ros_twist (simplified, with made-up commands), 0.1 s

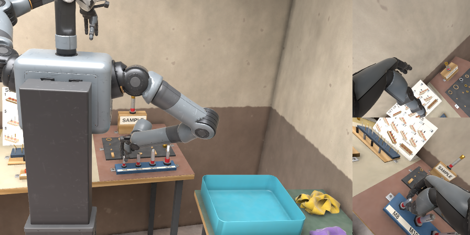R 376 -195 57, -1 8 -100, 93 37 2, 0, tips 17 36 123, 25 59 124, 6 44 67, -13 41 60. L 610 -21 575, 0 0 -100, -100 0 0, 96, tips 17 13 122, 29 -106 123, 6 -107 125, -18 -107 121. Camera -1084 -203 875, 92 -13 -38, -11 -99 9

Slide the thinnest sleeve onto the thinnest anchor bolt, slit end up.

right_twist: {linear: {x: 0.001, y: 0.001, z: -0.004}, angular: {x: 0.00, y: 0.00, z: 0.00}}
right_gripper: {position: 0.000}
right_thumb: {thumb_x: 0.000, thumb_y: 0.000, thumb_z: 0.000}
right_index: {index_x: 0.000, index_y: 0.000, index_z: 0.000}
right_middle: {middle_x: 0.000, middle_y: 0.000, middle_z: 0.000}
right_ring: {ring_x: 0.000, ring_y: 0.000, ring_z: 0.000}
left_twist: {linear: {x: 0.000, y: 0.000, z: 0.000}, angular: {x: 0.00, y: 0.00, z: 0.00}}
left_gripper: {position: 0.096}
left_thumb: {thumb_x: 0.000, thumb_y: 0.000, thumb_z: 0.000}
left_index: {index_x: 0.000, index_y: 0.000, index_z: 0.000}
left_middle: {middle_x: 0.000, middle_y: 0.000, middle_z: 0.000}
left_ring: {ring_x: 0.000, ring_y: 0.000, ring_z: 0.000}
